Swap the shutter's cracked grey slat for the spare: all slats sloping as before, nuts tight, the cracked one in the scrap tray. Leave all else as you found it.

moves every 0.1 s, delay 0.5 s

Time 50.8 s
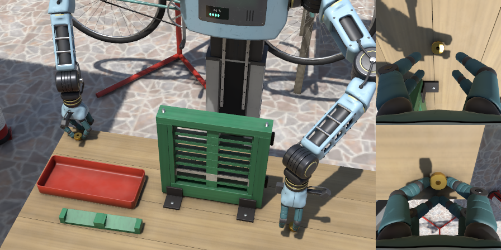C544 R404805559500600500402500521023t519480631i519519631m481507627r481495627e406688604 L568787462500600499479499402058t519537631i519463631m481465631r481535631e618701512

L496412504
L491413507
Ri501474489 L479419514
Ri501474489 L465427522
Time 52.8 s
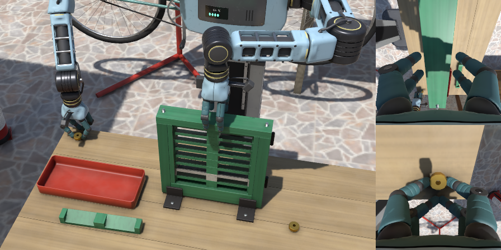C544 R404805559500600500402500521023t519480631i519519631m481507627r481495627e406688604 L515727492501600500479500402058t519537631i519463631m481464631r481536631e590676503

Ri501474489
Rt500508498i501487496m500495498r500505498 Lt500488500i500512500m500511500r500489500
R501499500t500499500i500499500m500501500r500501500 L501500501t500495499i500508499m500508499r500492499
R501498500t500498500i500502500m500502500r500498500 Lt500497500i500503500m500504500r500496500
Rt500496500i500504500m500504500r500496500 Lt500496499i500506499m500505499r500495499
R501498501t500491500i500510500m500514502r500484502 Lt500486497i500519496m500518496r500482496
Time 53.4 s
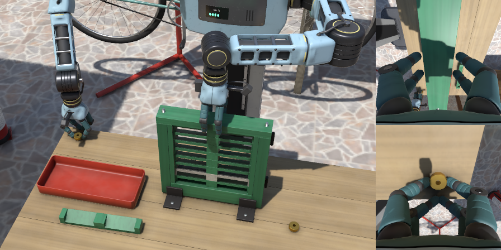C544 R404805559500600500402500521023t519480631i519519631m481507627r481495627e406688604 L515729492500600500479500402058t519537631i519463631m481464631r481536631e590677503

R501497501t500490500i500509499m500516503r500482503 L502500501t500479494i500530490m500530490r500470490
R501488501t500496500i500505500m500515503r500483503 Lt500477493i500534488m500534488r500467488
R501474501m500510502r500489502 Li500534487
R501455501
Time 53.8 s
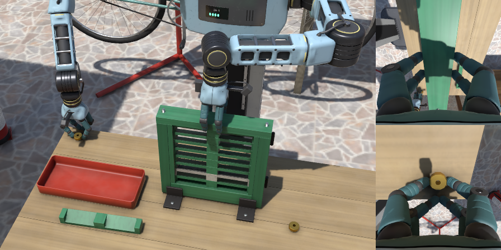C544 R404805559500600500402500521027t519478631i519521632m481509627r481494627e406688604 L515729492500600500479500402047t519532631i519468631m481468631r481531631e590677503

R501437501 L502498501
R501425500m500502500r500498500 L501495501
R501418501 L501490501
R501415501 L501486501
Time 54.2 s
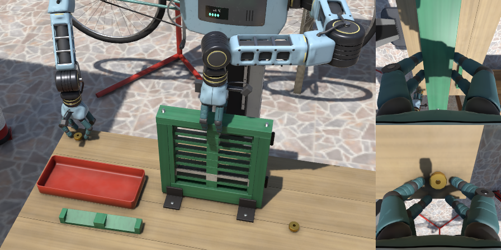C544 R404803559500600500402500521043t519470631i519530631m481524630r481476630e406687607 L515729492500600500479500402043t519529630i519470631m481470631r481529631e591677503

R501414502 L501483501
R501414502 L501478501
R501415502 L501472501
R501424502 L501469501
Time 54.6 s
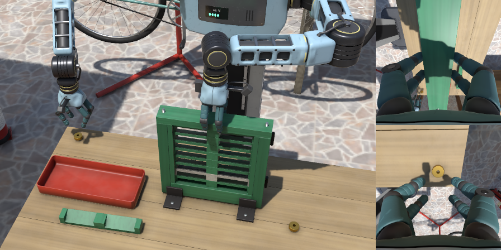C544 R404781559500600500402500521042t519471631i519529632m481528631r481472631e411682622 L515728492500600500479500402043t519529630i519470631m481470631r481529631e591677503

R501437502 L502470501
R502456501e502502504 L502476501
R502474501 L501485501
L501492501
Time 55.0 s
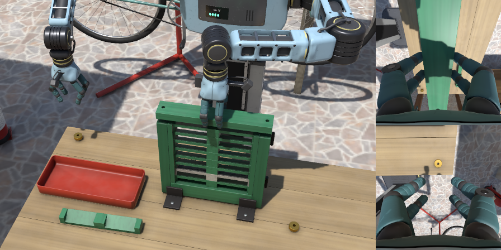C544 R404758559500600499402500521042t519471631i519529632m481529631r481471631e416679632 L515723492500600500479500402043t519529630i519470631m481470631r481529631e590674503

hold
hold
hold
hold
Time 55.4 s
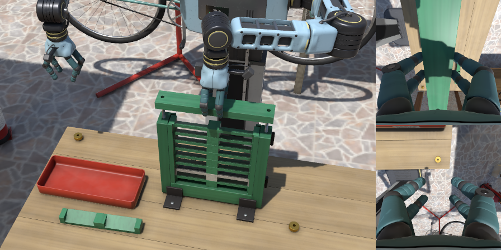C544 R403739559500600500402500521042t519471631i519529632m481529631r481471631e417679634 L515715492500600500479500402043t519529630i519470631m481470631r481529631e590671504

hold
hold
R502499500 L502499501
hold
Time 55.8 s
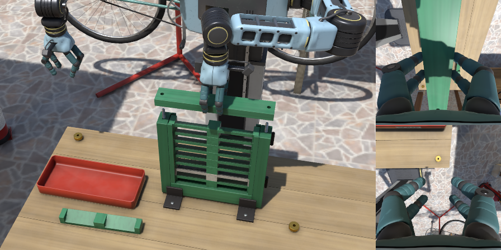C544 R404738559500600500402500521042t519471631i519529632m481529631r481471631e417679634 L515714492500600500479500402043t519529630i519470631m481470631r481529631e589670504

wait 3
R503485500 L518499502
R506471498 L536499503
R517456493 L558499504
R529449487 L574499505
R544452479 L583499506
R554461473 L587500507
R562474469 L588500507
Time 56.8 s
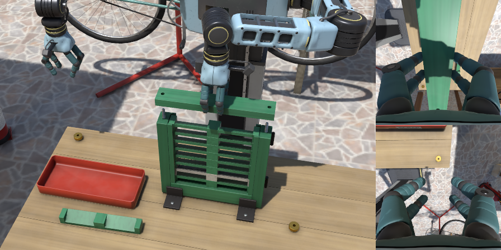C544 R404736559500600500402500521042t519471631i519529632m481529631r481471631e417679634 L517714492500600500479500402043t519529630i519470631m481470631r481529631e594671504

R566484466 L588500507
R569492465 L588500507
R570496465 L589500507
R571499465 L588504507
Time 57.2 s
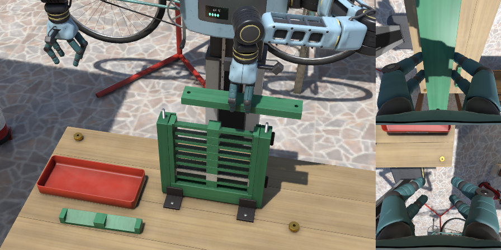C544 R413721554500600500402500521042t519471631i519529632m481529631r481471631e414679628 L538713493499600499479499402043t519529630i519470631m481470631r481529631e616673509

R571500465 L587511507
R571500465e502500415 L581525507e532509547
R571500465e510498414 L573539507e533511566
R570500465e519496415 L560555506e524507556
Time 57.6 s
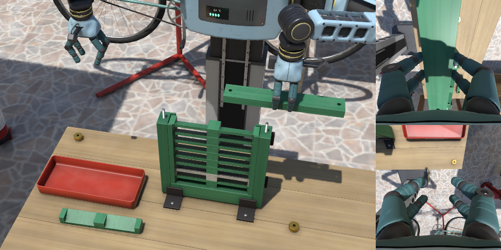C544 R435716542499600500402499521042t519471631i519529632m481529631r481471631e407679610 L569714495499600499479499402043t519529630i519470631m481470631r481529631e638676523

R570500465e527496416 L546568505e516505544
R570500465 L529576504e508505525
R570500464 L515581503
R570501464 L506584503
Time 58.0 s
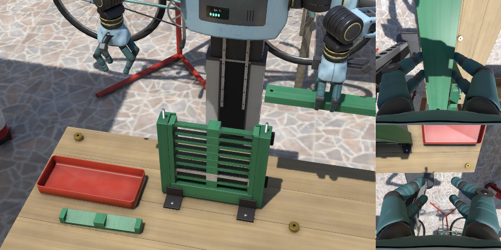C544 R454716532500600501402499521042t519471631i519529632m481529631r481471631e406680584 L591718497499600500479500402043t519529630i519470631m481470631r481529631e652680544

R570501464 L502585503
R570502465 L500586503e494514480
R569505466 L500586503e491516474
R564516468 L499586503e487518470
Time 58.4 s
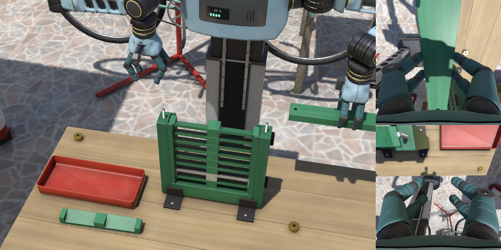C544 R478716519499600501402499521042t519471631i519529632m481529631r481471631e416678559 L605743498500600500479500402043t519529630i519470631m481470631r481529631e656682554

R557529471 L499584502e484522468
R542539479 L499578502e482524469
R527542487 L499568502e482524473
R513537494 L499551502e484520479
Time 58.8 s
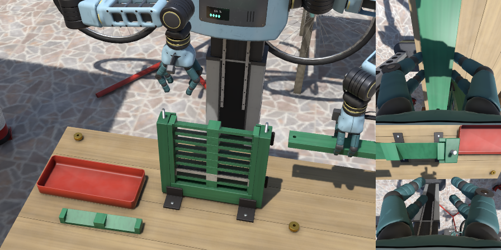C544 R500716508499600501402499521042t519471631i519529632m481529631r481471631e433677541 L606770498500600501479501402043t519529630i519470631m481470631r481529631e655686549

R505528498 L498535502
R501517500 L498520502
hold
hold
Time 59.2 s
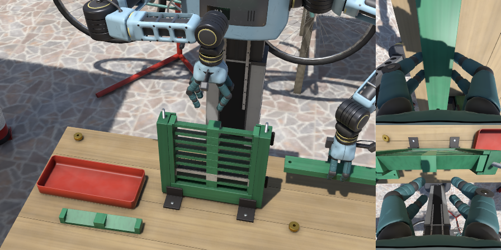C544 R516726500499600501402499521042t519471631i519529632m481529631r481471631e447680533 L606795498500600501479501402043t519529630i519470631m481470631r481529631e650693540

hold
hold
hold
L500499501
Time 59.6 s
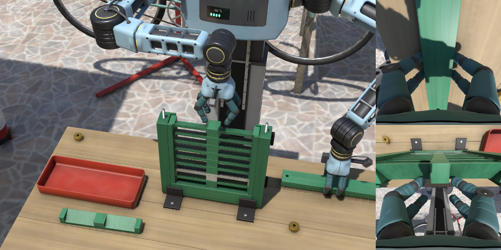C544 R517733499500600501402500521042t519471631i519529632m481529631r481471631e448683532 L606804498500600500479500402043t519529630i519470631m481470631r481529631e647697536

hold
R498499502
hold
R498500502
Lt500479494m500533487
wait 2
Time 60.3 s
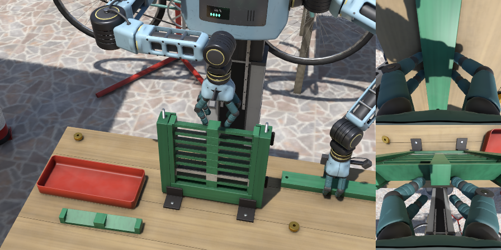C544 R517733499500600500402500521042t519471631i519529632m481529631r481471631e448683532 L606805498500600500479500402043t519529630i519470631m481470631r481529631e647697536

R498499502t500504500i500494499m500495500r500504500 L499498501t500483496i500527491m500527491r500473491
Rt500512500i500488499m500488500r500512500 Lt500493499i500511498m500511498r500489498
Rt500509500i500491500m500492500r500508500 Lt500501500i500499500m500499500r500501500
Rt500506499i500490498m500491498r500510498 Lt500503500i500497500m500497500r500503500
Rt500513495i500477491m500480492r500520492 L499497501t500505500i500496500m500496500r500505500
Rt500521491i500466483m500470485r500529485 L499494501t500506500i500495500m500495500r500506500
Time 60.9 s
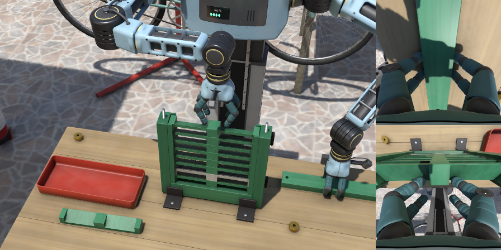C544 R517734499500600500402500521041t519472631i519528631m481528631r481472631e447683532 L606804498500600500479500402043t519529631i519470631m481470631r481529631e647697536

Rt500522490i500466482m500475486r500525486 L499481501t500504500
Rt500524490i500464481m500482490r500518490 L500465501r500502500
L499446501i500499500m500499500r500501500
R499496502 L499432501
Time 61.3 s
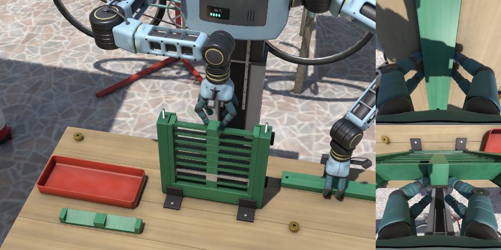C544 R516733500500600500402500521027t519479631i519522631m481515629r481486629e447683532 L606804498500600500479500402049t519532631i519467631m481467631r481532631e647697536

R499485502 L499422501
R499472501 L500417502
R499460501 L500416502
R499454501 L500420502
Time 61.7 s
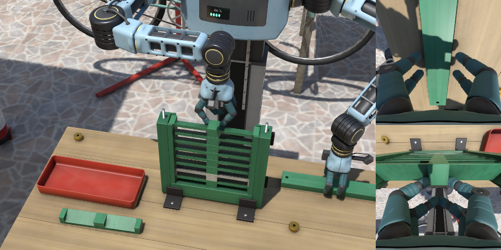C544 R516734500500600500402500521025t519480630i519521631m481505626r481495625e447683532 L606796498500600500479500402057t519536631i519463631m481464631r481536631e649693540

R499456502 L500432502
R499462501 L499447502
R499475502 L499466502
R500486501 L499481501
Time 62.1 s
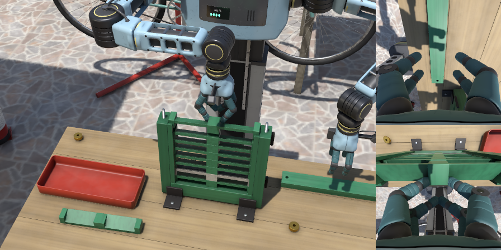C544 R516727500500600500402500521025t519480630i519521631m481505626r481495626e447680532 L606771498500600499480499402057t519536631i519463631m481464631r481536631e655686549

hold
hold
hold
hold
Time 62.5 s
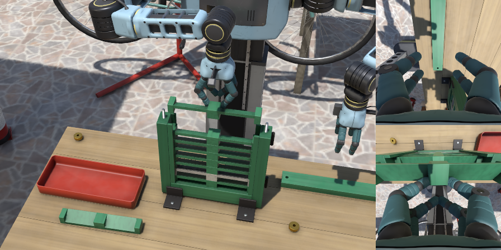C544 R516715500500600500402500521025t519480630i519521631m481505626r481495626e448675532 L606753498500600499479499402057t519536631i519463631m481464631r481536631e656682554

hold
hold
L497499502
hold
hold
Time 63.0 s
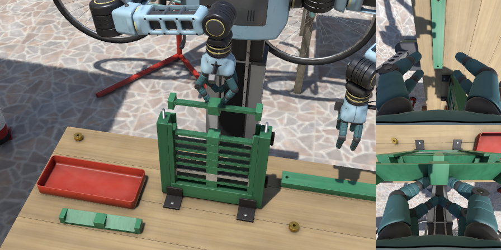C544 R517714500500600500402500521025t519480630i519521631m481505626r481495626e449674532 L606751498500600500479500402057t519536631i519463631m481464631r481536631e656682554

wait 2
R484499510e485491508 L499486501500502500500t500495500i500505500m500505500r500495500
R467499519e468491517 L498472501500504500500
R447499530499500501500e449495529 L495454501500512500500t500495500i500505500m500505500r500495500
R432499539e440499540 L490442502500520500500t500499500i500501500m500501500r500499500
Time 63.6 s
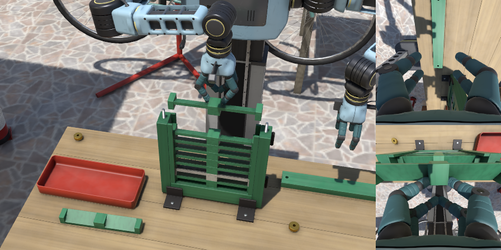C544 R517714499500600500402500521025t519480630i519521631m481505626r481495626e449674532 L606751498500600500479500402057t519536631i519463631m481464631r481536631e656682554

R424500544 L481436502500527500500t500494499i500511498m500510498r500490498
R421500546 L470436502500530500500t500498500i500503500m500503500r500497500
R421500546 L458444502500532500500t500491498i500514497m500514497r500486497
R420500546500500501500 L447453503500532500500t500501501i500498501m500498501r500502501
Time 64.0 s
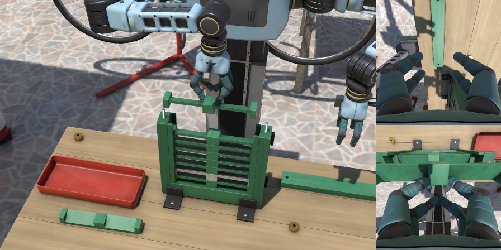C544 R509713503500600500402500521025t519480630i519521631m481505626r481495626e441672536 L606744498500600500475500403048t519532631i519468631m481468631r481532631e656682555

R420501546 L437466503500533500500e471489444
R420504547 L430478504500533500500i500494501e464487441
R422512546 L427488504500532500500
R426524544501500502500 L426494504500532500500
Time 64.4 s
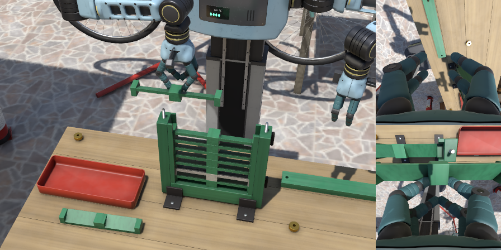C544 R486713516500600498402500521025t519480630i519521631m481505626r481495626e420674554 L598725498500600500448500415037t519527630i519474630m481474630r481526630e655680549

R435540539 L426497504500532500500
R446557533 L426499504500532501500
R462571524 L426500503500532501500
R476580516 L426501503500532501500
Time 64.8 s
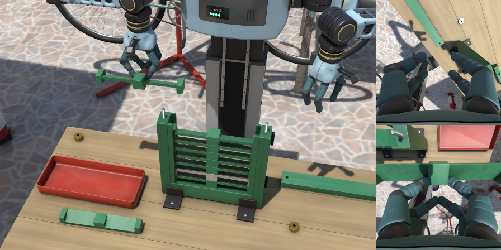C544 R461715529500600498402501521025t519480630i519521631m481505626r481495626e407678582 L577717498500600500422500438041t519529631i519472631m481471631r481529631e645677531

R488585509 L426501503500532501500
R495588505 L426503503500532501500
R499589504 L428511503500532501500e432499481
R501590503 L433522503500530501500
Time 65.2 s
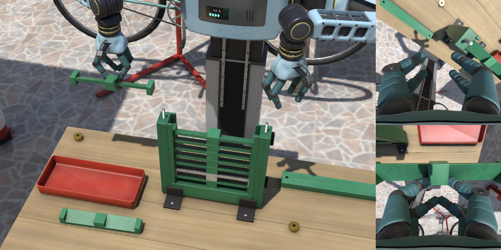C544 R443730539499600498402500521025t519480630i519521631m481505626r481495626e406681607 L554716499501600500405501468042t519529631i519471631m481471631r481529631e628675515

R501590503 L446538503500522502500
R502589503 L462551502
R502583503 L478554501499505502500
R503574503e503526467 L491550501
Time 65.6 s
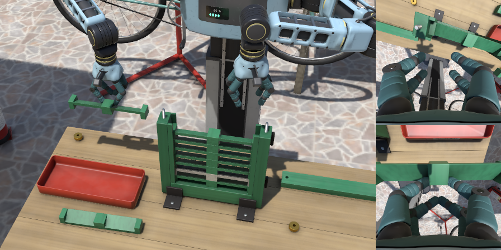C544 R439757541499600499402499521025t519480630i519521631m481505626r481495626e406683607 L531717499501600501400501502042t519529631i519471631m481471631r481529631e606674505

R503557502 L498539501
R502539501 L500528501
R501522501 L501516501
hold
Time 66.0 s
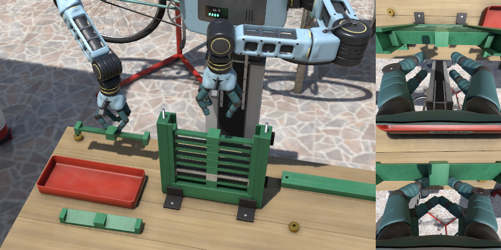C544 R439785541498600499402499521025t519480630i519521631m481505626r481495626e406690597 L516730500501600501402501521042t519529631i519471631m481471631r481529631e593679503

hold
hold
hold
hold
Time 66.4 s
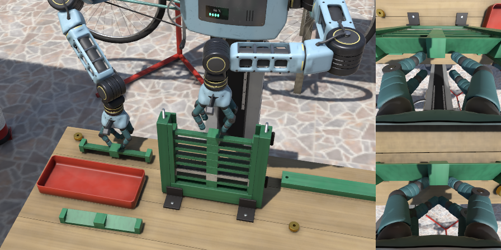C544 R439800542498600499402499521025t519480630i519521631m481505626r481495626e407696590 L515740500500600500402500521042t519529631i519471631m481471631r481529631e592684503

hold
R502499500 L502499501
R503499500t500522491i500463480 L503500501
hold
hold
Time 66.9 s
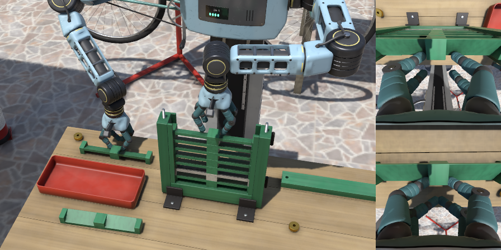C544 R439801542498600499402499521025t519480630i519521631m481505626r481495626e407696590 L515741500500600500402500521042t519529631i519471631m481471631r481529631e592684503

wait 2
Rt500513496i500478492m500490495r500510495 L502499500t500489500i500511500m500511500r500489500
R501498501t500501500i500498500m500499500r500501500 Lt500496499i500505499m500506499r500494499
Rt500498500i500502500m500502500r500498500 Lt500489497i500517495m500518495r500482495
Rt500496500i500504500m500504500r500496500 Lt500481493i500529488m500528488r500472488
Rt500492500i500508500m500514502r500487502 Lt500476491i500534484m500532484r500468484
